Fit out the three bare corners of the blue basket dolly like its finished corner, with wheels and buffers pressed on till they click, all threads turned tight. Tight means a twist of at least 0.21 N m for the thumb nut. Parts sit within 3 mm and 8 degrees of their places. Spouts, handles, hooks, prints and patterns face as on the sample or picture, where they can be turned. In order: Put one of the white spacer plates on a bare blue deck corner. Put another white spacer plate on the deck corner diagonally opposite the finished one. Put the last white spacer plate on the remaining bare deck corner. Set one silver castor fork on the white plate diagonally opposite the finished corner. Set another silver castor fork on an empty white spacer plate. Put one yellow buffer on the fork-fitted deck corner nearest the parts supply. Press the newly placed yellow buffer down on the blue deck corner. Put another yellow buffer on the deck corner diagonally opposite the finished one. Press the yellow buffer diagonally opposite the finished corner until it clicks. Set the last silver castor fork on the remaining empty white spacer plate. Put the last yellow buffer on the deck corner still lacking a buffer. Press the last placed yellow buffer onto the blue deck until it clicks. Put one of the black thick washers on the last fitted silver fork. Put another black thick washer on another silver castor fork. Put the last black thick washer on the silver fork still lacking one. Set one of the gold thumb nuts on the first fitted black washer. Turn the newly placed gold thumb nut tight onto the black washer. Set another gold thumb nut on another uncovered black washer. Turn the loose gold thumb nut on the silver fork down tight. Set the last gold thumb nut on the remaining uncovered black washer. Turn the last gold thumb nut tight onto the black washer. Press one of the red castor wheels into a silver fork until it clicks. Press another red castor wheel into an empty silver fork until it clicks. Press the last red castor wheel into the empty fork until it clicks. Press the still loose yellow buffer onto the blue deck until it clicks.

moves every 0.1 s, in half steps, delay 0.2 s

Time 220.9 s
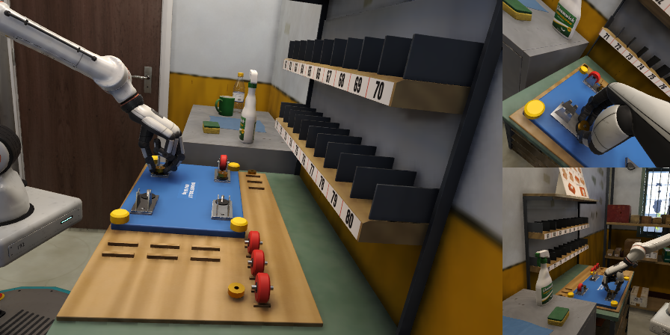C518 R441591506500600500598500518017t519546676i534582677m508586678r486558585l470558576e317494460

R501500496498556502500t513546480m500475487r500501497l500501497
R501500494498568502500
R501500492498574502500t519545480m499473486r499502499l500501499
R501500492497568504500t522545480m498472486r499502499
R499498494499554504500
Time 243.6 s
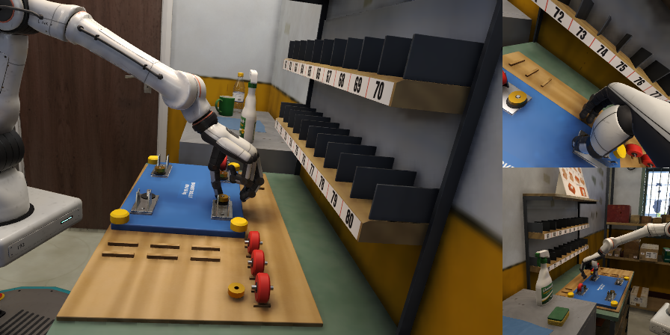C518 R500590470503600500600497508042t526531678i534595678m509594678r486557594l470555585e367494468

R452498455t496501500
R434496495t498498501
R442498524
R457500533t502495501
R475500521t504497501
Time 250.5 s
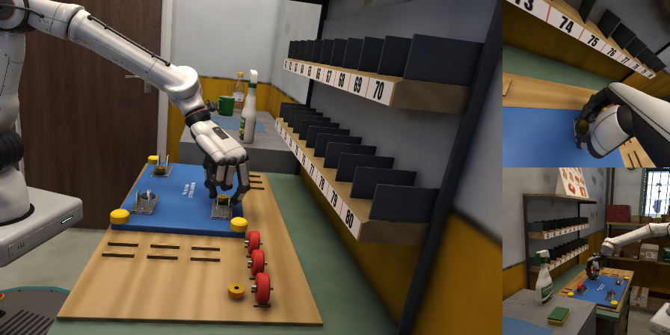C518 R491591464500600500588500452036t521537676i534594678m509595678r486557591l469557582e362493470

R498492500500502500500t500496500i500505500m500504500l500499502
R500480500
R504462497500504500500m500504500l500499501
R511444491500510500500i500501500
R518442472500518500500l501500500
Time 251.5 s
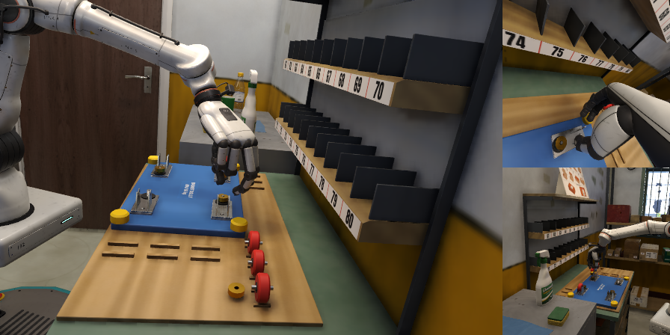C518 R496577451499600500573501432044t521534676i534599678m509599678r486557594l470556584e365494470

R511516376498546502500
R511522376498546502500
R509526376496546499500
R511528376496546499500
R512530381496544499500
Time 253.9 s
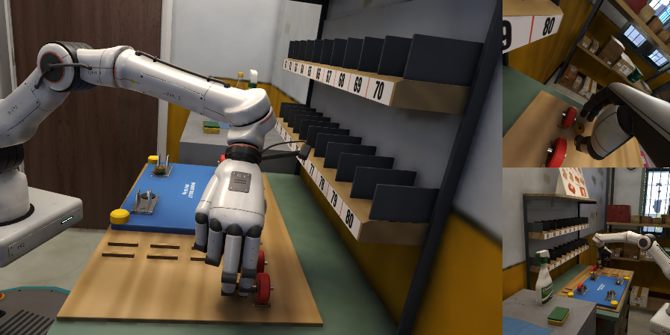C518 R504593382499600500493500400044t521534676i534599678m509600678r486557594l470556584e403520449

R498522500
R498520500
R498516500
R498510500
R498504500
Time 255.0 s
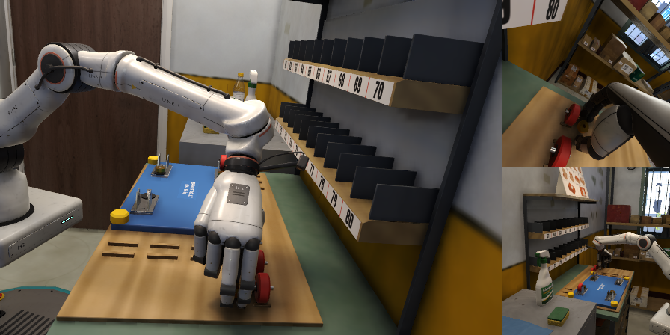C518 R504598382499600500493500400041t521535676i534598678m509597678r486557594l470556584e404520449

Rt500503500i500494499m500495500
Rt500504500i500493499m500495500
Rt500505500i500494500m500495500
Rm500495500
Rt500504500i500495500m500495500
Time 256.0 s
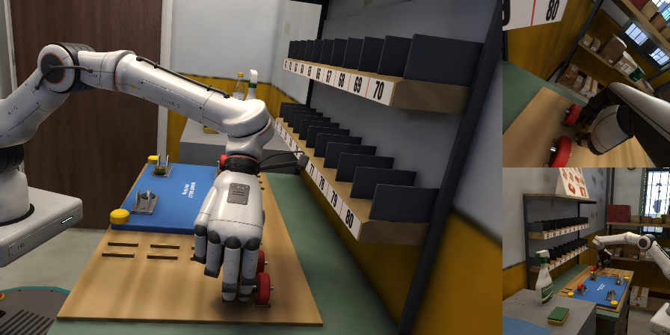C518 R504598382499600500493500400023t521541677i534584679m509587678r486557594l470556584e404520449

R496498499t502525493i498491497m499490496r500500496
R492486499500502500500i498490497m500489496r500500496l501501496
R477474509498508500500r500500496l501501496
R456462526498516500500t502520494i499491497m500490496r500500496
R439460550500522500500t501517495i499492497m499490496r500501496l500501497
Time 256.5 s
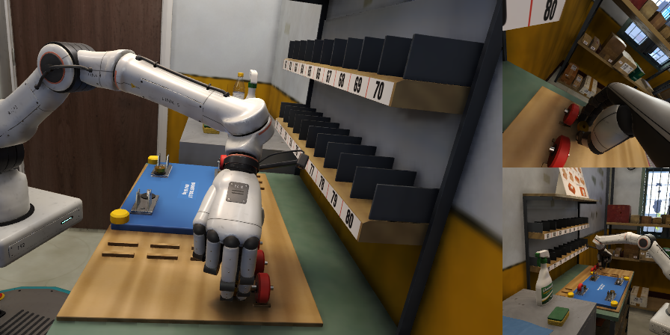C518 R503597382499600500492500400020t521544677i534584678m509585678r486557588l470556579e403520449

R430464573500526500500t502519494i498491497m499489495r499501496l500501497
R427468591500528502500t502521494m499488495r499501496l500501497
R432472600502526502500t502523493i498490497r499501497l500501497
R434474602502526502500l500501498
R434474602501526504500r500502498
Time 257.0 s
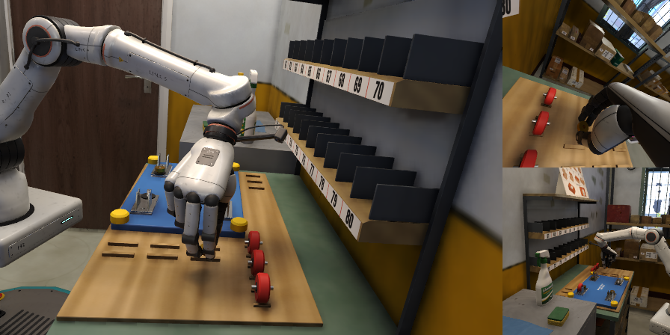C518 R485587403501600499468500405020t521544677i534584678m509585678r486558582l470558574e390506459

R434474600501526504500
R434474602504526503500
R434474600504526503500r499502499l500501499
R434474602503526504500
R434478600501526504500
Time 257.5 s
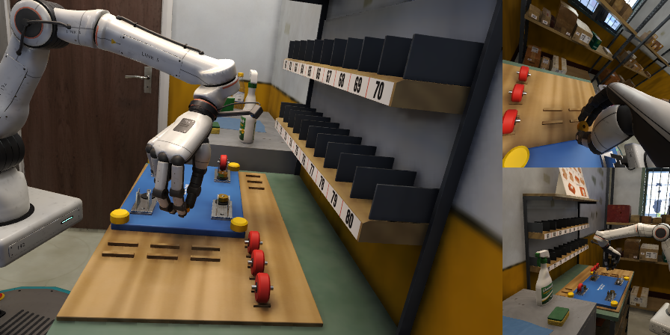C518 R470581427502600499449500414019t521544677i534584678m509585678r486560580l469559573e381500466

R432482602501528504500
R433488596503528504500
R436498582504526503500
R446516559504522503500
R454534538504520503500
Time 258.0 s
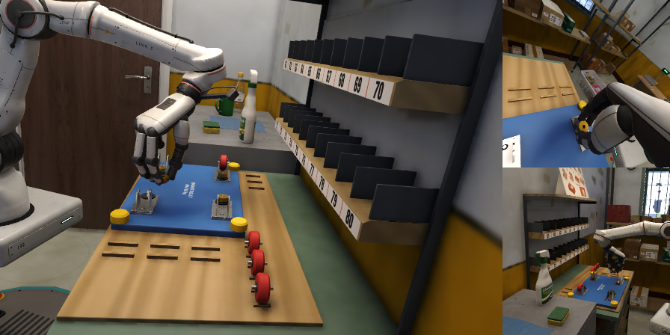C518 R453576454501600499429499429019t521544677i534584678m509585678r485561579l469560572e371496472

R467536518504514503500
R481528508504508503500
R492516501
Rt501519494i498492497m499489495
R498502500t501516496i498493498m499491496
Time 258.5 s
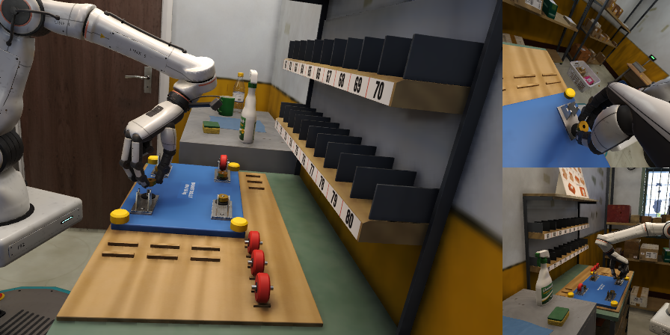C518 R445584461500600500421500439019t521544677i534584678m509585678r485561579l469560572e368495473

hold
hold
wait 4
R498500498
hold
hold
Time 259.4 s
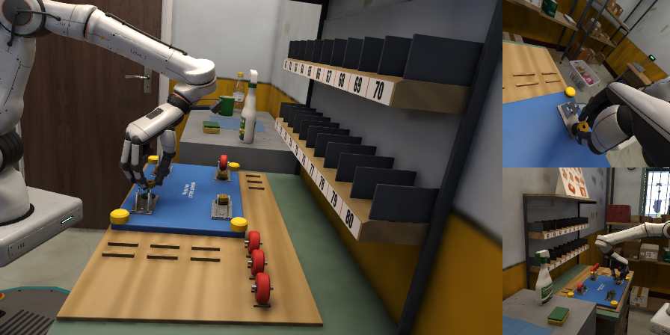C518 R445585461499600500421500439020t521543677i533584678m508585678r485561579l469560572e368495473

R498498498
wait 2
R494506497
R493512495
R495512495
R496508497t501518495i499492497m500490496
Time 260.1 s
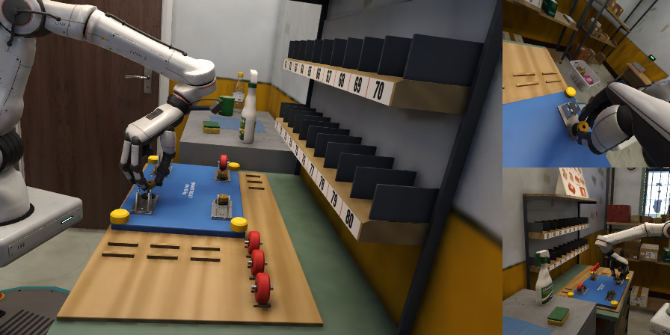C518 R444585461499600500421500439020t521543677i533584678m508585678r485561579l469560572e368495473

R498506500t500516495i499493497m500491496
R498504500
hold
hold
hold
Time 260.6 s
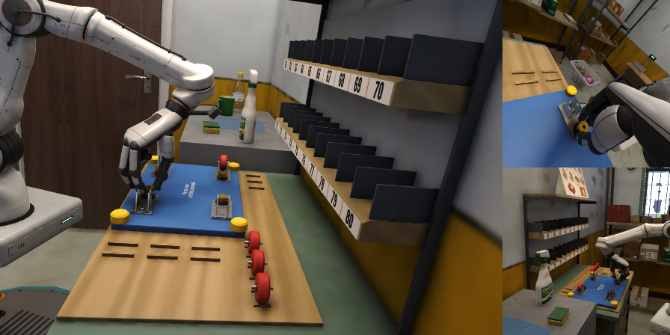C518 R444588461499600500421500439020t520543677i533584677m509585678r485561579l469560572e368495473

R498504500
R498510500500504500500
R498510500500516500500
R498504500500532500500t502519495i499493498m500491496
R496504499502548500500t503521494i499492498m500489496
R496504499502556500500t503523493m499488495
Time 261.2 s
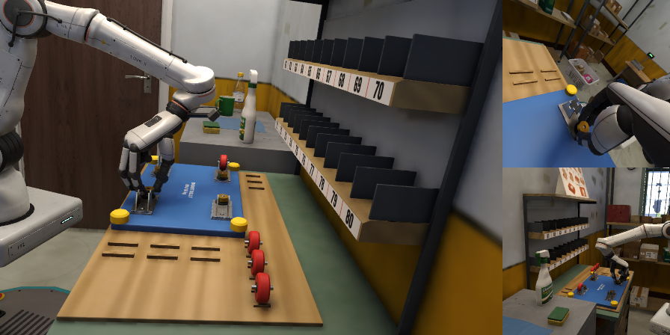C518 R444589461500600500418500443020t520543676i533583677m509585678r485561579l469560572e370495473

R498504500500552502500
R498504500500544502500i498492497
R498504500502532500500
R498504500502518500500
R498504500500508500500
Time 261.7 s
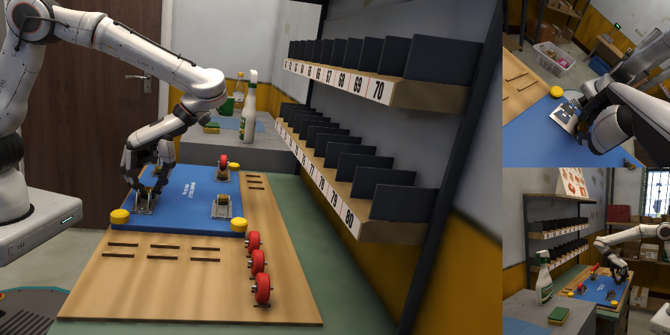C518 R444589461499600500401499487019t520543676i534583678m509585678r485561579l469560572e377498469

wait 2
Rt503517496i499494498m500491497
Rt501506499i500498499m500497499
Rt500499500i500501500m500501500
Rt500499500i500501500
R498502500t500498500i500502500m500502500
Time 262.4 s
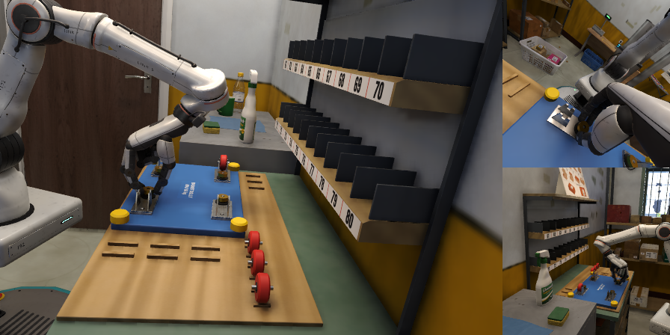C518 R444590461499600500400499492020t520542677i534583677m509586678r485561579l469560572e377498469

Rt500498500i500502500m500502500
Rt500495500i500508500m500507500r500499502l500499502
Rt501495500i500509501m500507500l501496504
Rt501498500r500497508l501498504
Rt501501500r500498506l501498507
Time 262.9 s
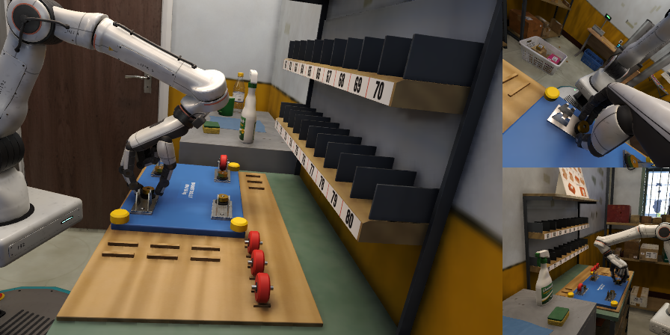C518 R444590461499600500400499492031t520538677i534589677m509591678r485560580l468559573e377498469

hold
R500496500499500504500r500500503l501499503
R502494500499500508500r500500503l501500502
R500496500r500500503l501500502
R491498495r500500503l500500502
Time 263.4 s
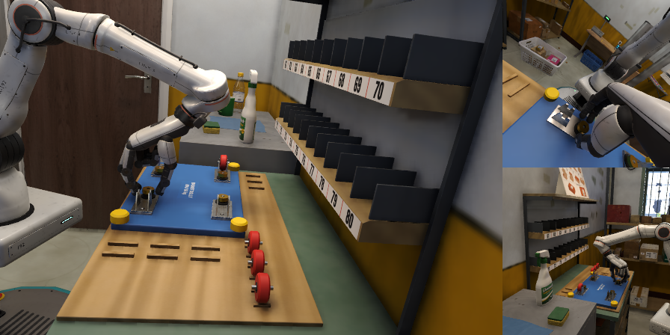C518 R444589461496600500400496492035t521538677i534594678m509595678r486558589l469556581e379499469

R477498477r500500503l500500502
R463498461r500500503l501500502
R445498470t501502500
R434500495t501507499r500499501
R451500536t499508499
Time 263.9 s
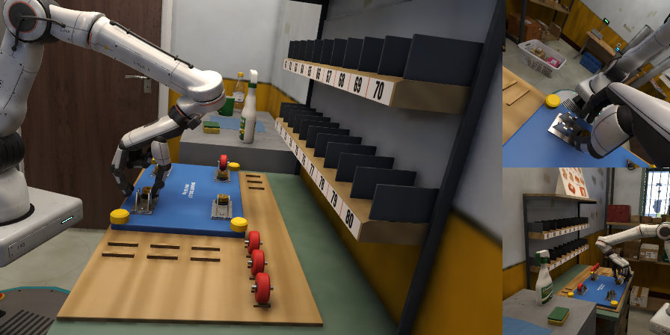C518 R437589455496600500400496492041t523532678i534594678m509595678r486558593l470556584e373496468

R482498562t496507499
R523500556t495502499
R553502529t495498500
R557502494t498496500
R545502464502500500500t500492502
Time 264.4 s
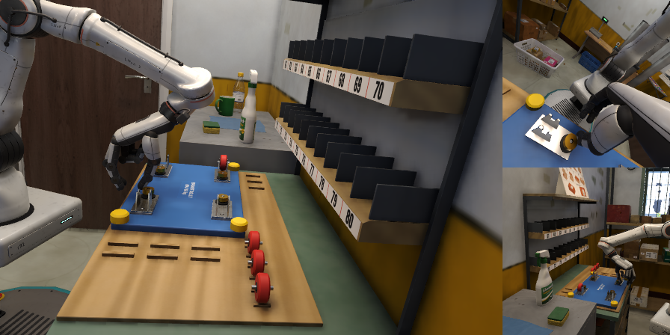C518 R434589465496600499400496493027t520546675i534594678m509595678r486557594l470556584e369495470

R513500445t504492502
R477500444t508496501
R448500467t509502500
R434500495t506507499
R451498536t501509499
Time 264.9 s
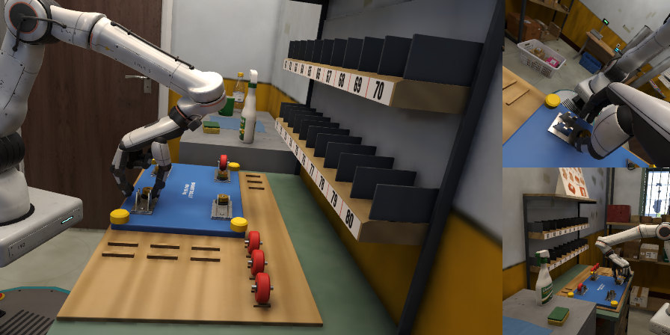C518 R437590455496600500400496492043t523530678i534594678m509595678r486557594l470556584e373497468

R482498562t497508499
R523500556t494503499
R553500529t493498500
R558502492t496494501
R547502464t499490502
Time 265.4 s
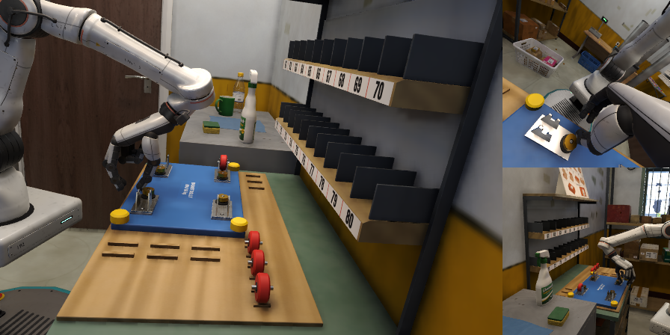C518 R436589466495600500400495493025t521548674i534594678m509595678r486557594l470556584e373496470

R513502445t504490503
R477500442t507495502
R448498465t508501501
R436500495t505507499
R451500536t501509498
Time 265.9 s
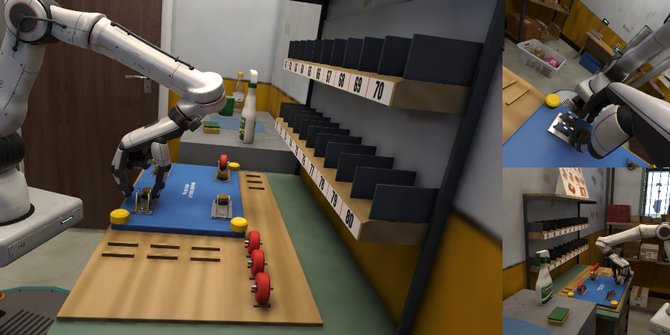C518 R439590456495600500400495492044t520530678i534594678m509595678r486557594l470556584e376498468

R482498562t497509498
R523500556t494504499
R552502531t493498500
R557502494t496494501
R547502464t499489503
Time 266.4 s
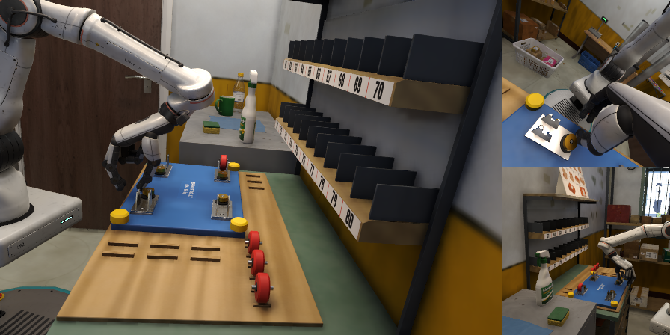C518 R436590466495600500400495493025t521548674i534594678m509595678r486557594l470556584e373496470

R513502445t503490503
R477502442t507496502
R448498465t507501500
R436498495t505507499
R453498536t501509498
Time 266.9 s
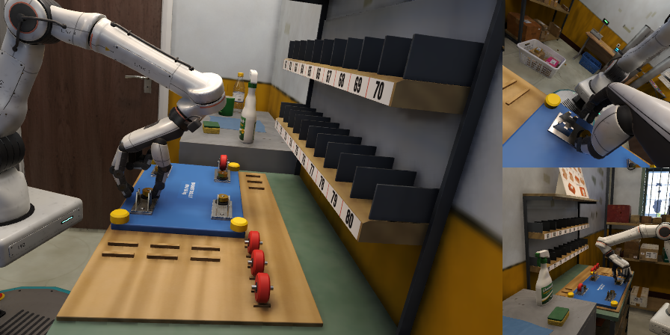C518 R439590456495600500400495492044t520529678i534594678m509595678r486557594l470556584e376498468

R482500562t497509498
R523500556t493504499
R553500529t493498500
R557502494t495494501
R551502468t499490502
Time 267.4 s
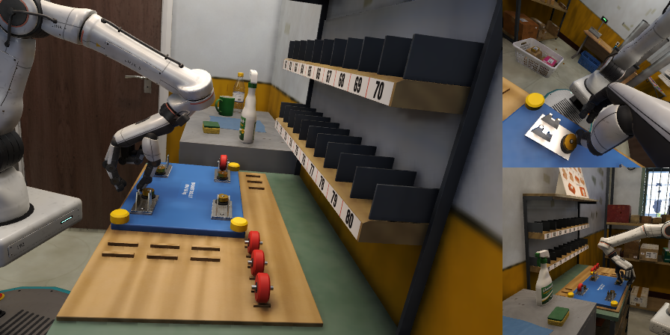C518 R434590465496600499400496493026t522547674i534594678m509595678r486557594l470556584e370495470

R533502468t503490503
R516500484t506495502
R506498497t504499501
R502498500t502502500
hold
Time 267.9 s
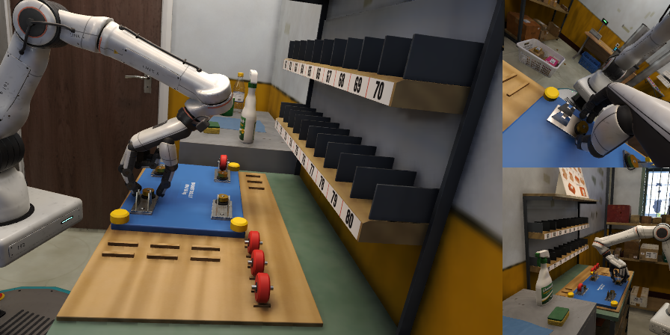C518 R444590461495600500400495493038t520535677i534594678m509595678r486557594l470556584e380499469

Rt500502499
hold
R494498499
R491496495
R479496475
R465498459
R442500466
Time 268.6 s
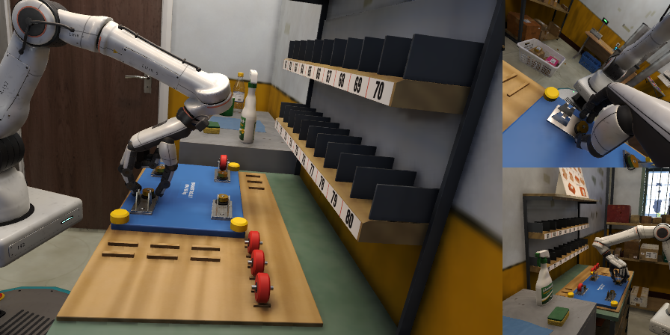C518 R444590461495600500400495492035t522538676i534594678m509595678r486557594l470556584e379499469

R428500492t501505500
R447498537t499507499
R481498568t498504500
R527500556t498500500
R557500524
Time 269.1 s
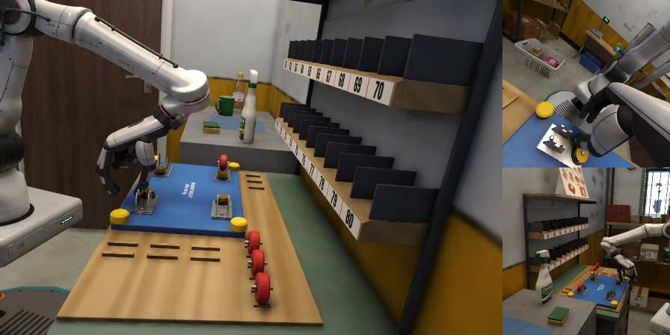C518 R431590458497600500400497493034t523539677i534594678m509595678r486557594l470556584e367494469

R562500488t500497500
R548502462t502494501
R513500445t505494501
R479500443t507497501
R444498464t505502500
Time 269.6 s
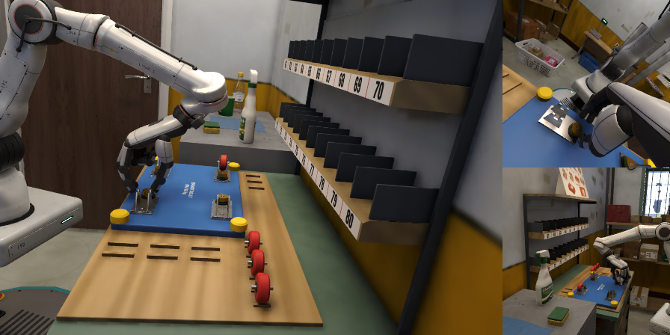C518 R442590463495600500400495492035t516539676i534594678m509595678r486557594l470556584e378499470

R429498490t503505500
R447496535t500505499
R481498568t498504499
R526500558t497501500
R559500526t496498500
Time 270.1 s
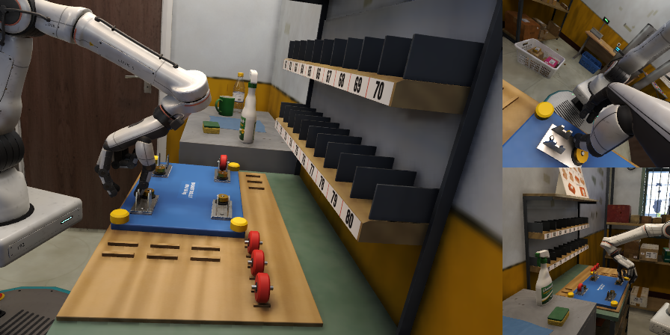C518 R431590458496600500400496493036t525537677i534594678m509595678r486557594l470556584e367494469

R564500486
R548502460t501493501
R513502445t505494502
R477500446t506499501
R446496464
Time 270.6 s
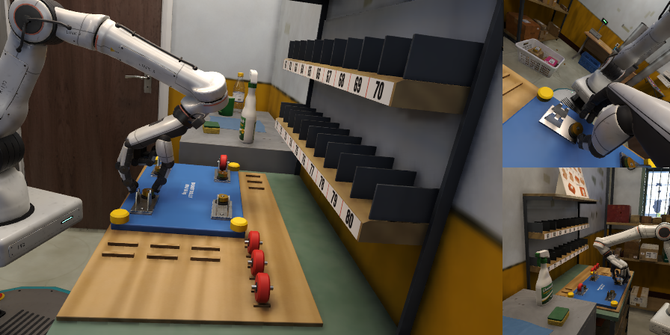C518 R442590463495600500400495492036t517537676i534594678m509595678r486557594l470556584e378499470

R431496491t502505499
R447498535t499506499
R481498568t497505499
R526500558t497501500
R559500526t497498500
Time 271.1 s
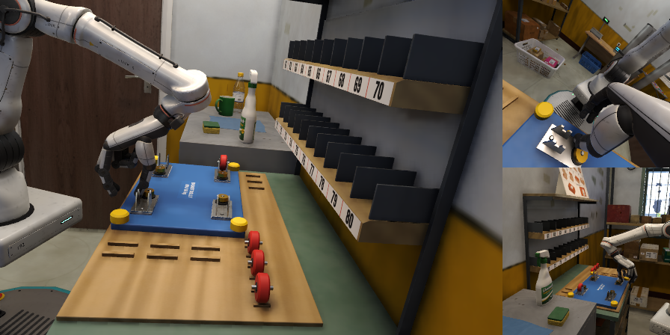C518 R431590460496600500400496493033t525540677i534594678m509595678r486557594l470556584e367494469

R562502486
R551502465t501494501
R533500468t504495501
R518500484500498498500t505498501
R506500497501488496500t501500500
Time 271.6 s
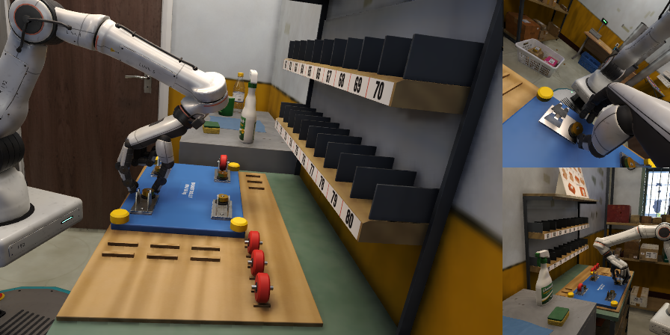C518 R442590463495600500400495492035t518538676i534594678m509595678r486557594l470556584e378499470

R500502500501476494500t500501500
R496500499501474494500
R496500499501480494500
R498500500501488496500t500501500
R498500500500494498500
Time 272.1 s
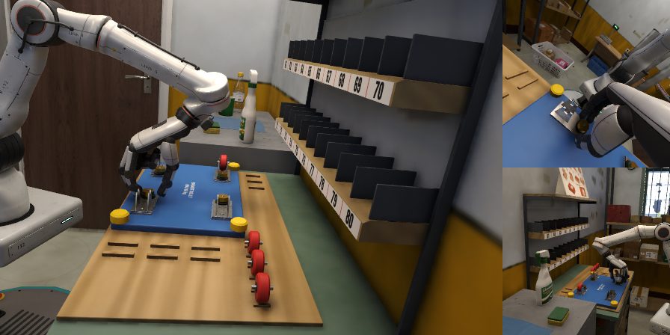C518 R445591461498600500402498479036t522537677i534594678m509595678r486557594l470556584e378498470

hold
hold
hold
Rt500505500i500494500m500495500
hold
Rt500505500i500493500m500495500
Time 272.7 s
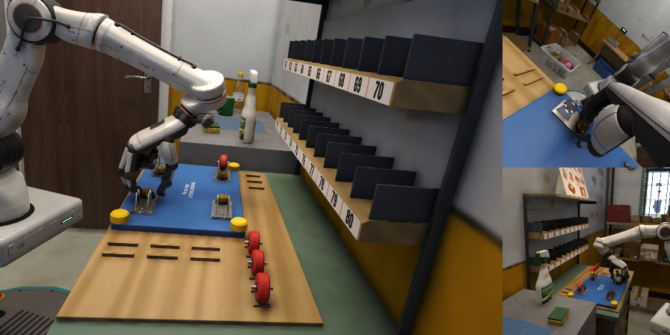C518 R445591461499600501404500473035t522538677i534594678m509595678r486557594l470556584e376498471

Rt500504500i499498500m500495500
Rt499504500i499499499m500495500
Rt499504500m500500499
Rt500507498i499493498m500496498
Rt502525491i498484495m499487494r500501497l500500497
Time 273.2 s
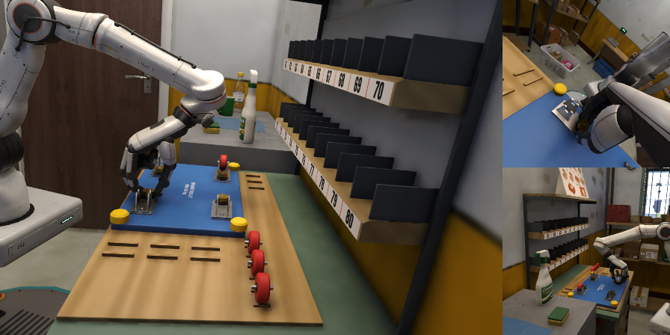C518 R444591461499600501404500473022t522545677i534589679m509589679r486557594l470556584e376498471

Rt505540482i497476492m499478490r500500496
Rt506545479i496475491m499475489r500500496l501500496
Rt505539483i496479492m499478490r500500496l501501496
R494498499t505538484i495481493r500500496
R494500499500506498500r500501496l501501497
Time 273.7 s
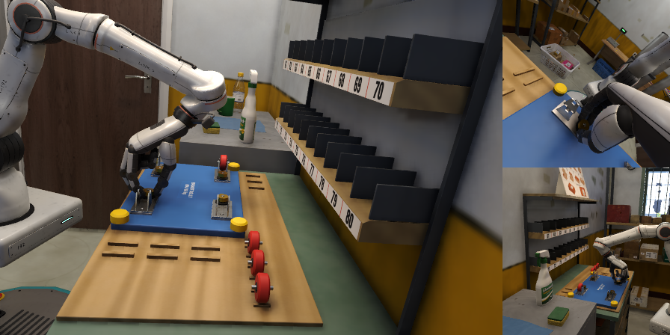C518 R445591461499600501404499473017t522548676i535586678m509588678r486557589l470556581e376498471

R494500499500516500500t506543481i496478492m500477489r500501496l500501497
R494498499500536500500t506545479i496477491m500476488r500501496l500501497
R494500499500558498500t507545479r500501496l500501497
R494500499500574498500r500501497l500501497
R496498501500582500500t512545479i495480492r500502497
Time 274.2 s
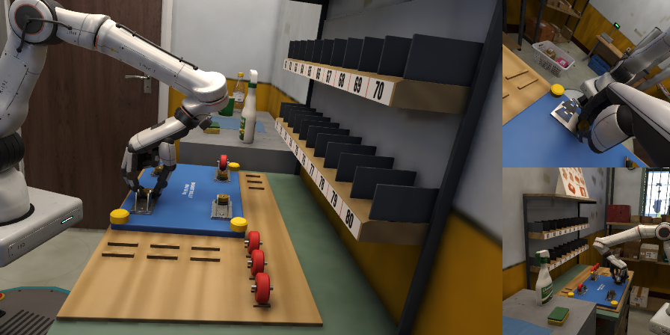C518 R444591461499600500401499486017t519548676i535584678m509588678r486558584l470558576e378498470

R496498503500580500500
R497498506502572498500t518545479m498473487r499502499
R497498506503556496500
R499498506503538496500t522545479m498472486r499502499
R499498508501522496500
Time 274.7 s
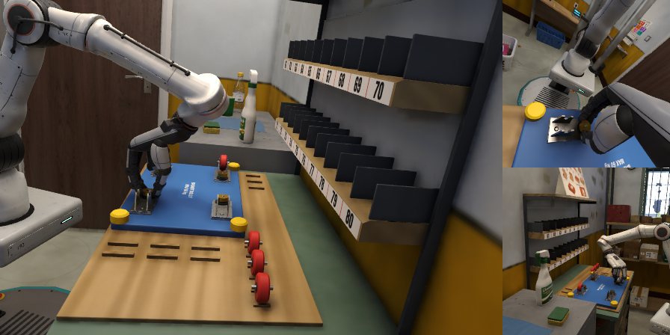C518 R444591460498600499414498550016t511549675i534582677m510590679r486560580l469559573e378499464

R499498508501512496500t524546479m497471486
Rt525546478
R501498504501504496500
Rt525547478i496480492
hold
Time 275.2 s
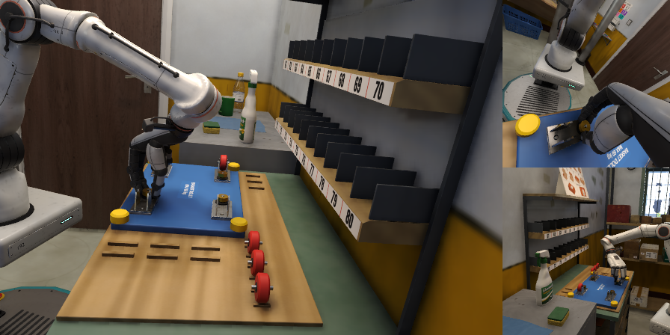C518 R444591461498600500424498565016t513548675i534584677m510588678r486561579l469559573e376498462

R496498499t523546478i495477491m498474487
hold
Rt524547477
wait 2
Rt514525492i497488496m499487494
Rt499500500i500499500m500500501
Rt500499500i500501500m500501500
Rt500499500i500502500m500502500
Rt502499500i500502500m500503500
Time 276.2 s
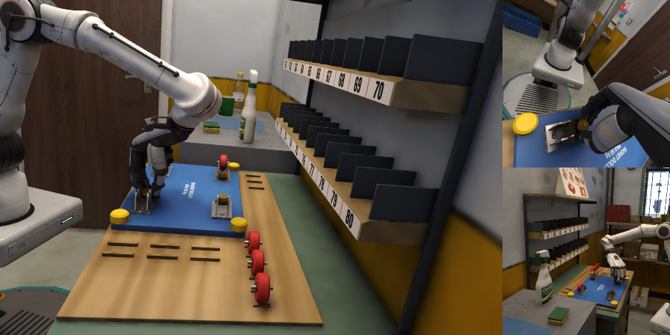C518 R444591461499600500424499565018t515547676i535586678m509587678r486561579l469559573e376498462

R498500498500502500500t502498500i500503500m500503500
Rt505491500i499508500m500508500r500497504l500499502
Rt507491500m500506499r501496505l501497508
R496498499t508492501m500502500r500497509l500499506
Rt506496501i499501500m500499500r500499506l500499503
